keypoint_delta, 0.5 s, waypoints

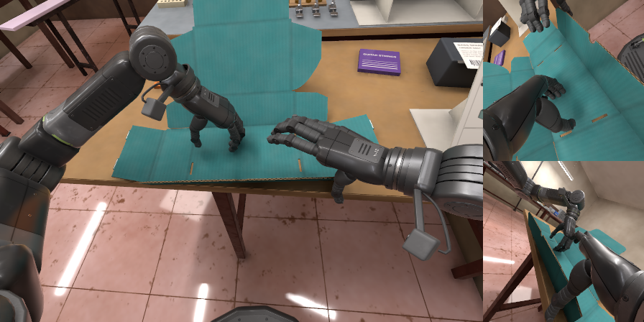R 81 361 237, -46 83 31, -69 -55 47, 96, tips 15 -36 106, 21 130 107, 4 130 108, -12 130 105, -30 124 85. L -94 397 343, -20 98 0, -98 -20 0, 61, tips 15 -9 124, 21 -85 125, 4 -85 125, -12 -86 121, -28 -87 109. Base. Head 21 41. Camera 1201, -7 80 59, 100 9 0

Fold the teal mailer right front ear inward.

R499486560500500499499500498t500500500i500500501m500500500r500500500l500501498 L499508498497497500487499499t501501500i501504500m500500500r500500500l500500500 B500500500 E499500
